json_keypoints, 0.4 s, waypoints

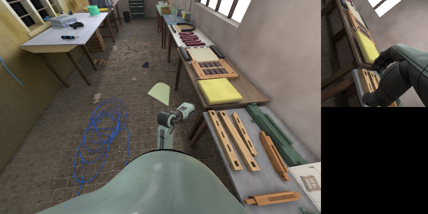R 520 -121 235, 16 -42 -89, 83 -44 35, 66, tips 20 14 149, 30 99 150, 8 98 150, -13 49 80. Base. Head 7 52. Camera 105 9 831, 61 8 -79, 13 -99 0
{"arm": {"points": [501.5, -70.6, 342.4, 485.1, -102.6, 220.2, 555.7, -140.3, 250.5], "thumb": [19.6, 13.8, 148.8], "index": [30.3, 98.6, 149.8], "middle": [7.9, 98.3, 149.9], "ring": [-13.2, 48.6, 79.6]}, "base": [0.0, 0.0, 0.000], "head": [0.126, 0.903]}

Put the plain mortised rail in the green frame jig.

{"arm": {"points": [501.4, -70.6, 342.5, 484.8, -102.5, 220.2, 555.7, -140.3, 250.7], "thumb": [19.8, 14.0, 148.8], "index": [30.2, 98.8, 149.8], "middle": [7.9, 98.5, 149.9], "ring": [-13.2, 48.7, 79.6]}, "base": [92.9, 0.0, 0.000]}
